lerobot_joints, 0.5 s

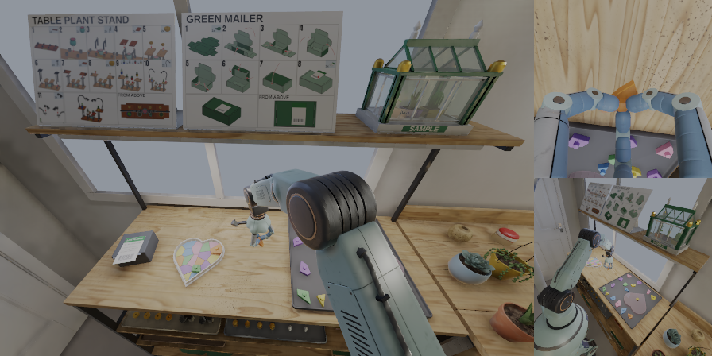R joints -28 43 83 -4 50 49, 512 276 81, 0 -1 -100, 95 -32 1, 9, tips 0 -14 132, 11 6 131, -9 5 132. Torso joints 313. Base. Camera 57 215 722, 81 5 -58, 6 -100 0
{"j1.pos": -28.2, "j2.pos": 43.3, "j3.pos": 82.5, "j4.pos": -3.7, "j5.pos": 50.0, "j6.pos": 49.3, "grip.pos": 6, "thumb_x.pos": 0.0, "thumb_y.pos": -13.8, "thumb_z.pos": 131.7, "index_x.pos": 10.9, "index_y.pos": 6.3, "index_z.pos": 131.4, "middle_x.pos": -9.4, "middle_y.pos": 5.5, "middle_z.pos": 131.9, "t1.pos": 313.0, "forward.pos": 0.0, "left.pos": 0.0, "turn_left.pos": 0.0}

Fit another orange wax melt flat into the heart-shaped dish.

{"j1.pos": -41.5, "j2.pos": 48.6, "j3.pos": 74.7, "j4.pos": -4.4, "j5.pos": 53.1, "j6.pos": 70.1, "grip.pos": 0, "thumb_x.pos": 0.0, "thumb_y.pos": -8.9, "thumb_z.pos": 128.0, "index_x.pos": 3.4, "index_y.pos": 1.7, "index_z.pos": 126.1, "middle_x.pos": -1.4, "middle_y.pos": 1.0, "middle_z.pos": 126.4, "t1.pos": 313.0, "forward.pos": 0.0, "left.pos": 0.0, "turn_left.pos": 0.0}
